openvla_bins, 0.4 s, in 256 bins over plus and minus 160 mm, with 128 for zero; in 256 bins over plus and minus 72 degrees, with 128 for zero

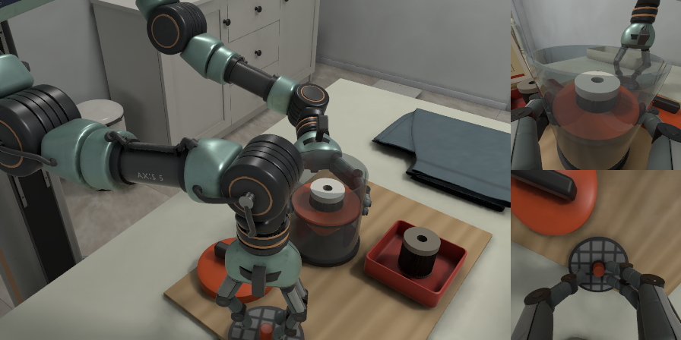R 10 199 624, 1 82 57, 99 7 -12, 29, tips 0 -23 146, 12 22 147, -12 22 147. L 113 56 772, 5 76 -65, -100 3 -4, 111, tips 0 64 146, 12 -64 147, -12 -64 147. Base. Camera 1372, 0 -82 -57

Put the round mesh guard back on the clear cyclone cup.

128 137 134 127 127 129 57 128 128 128 128 128 128 128 128 128 128 128 128 128 128 128 193 128 128 128 128 128 128 128 128 128 128 128 128
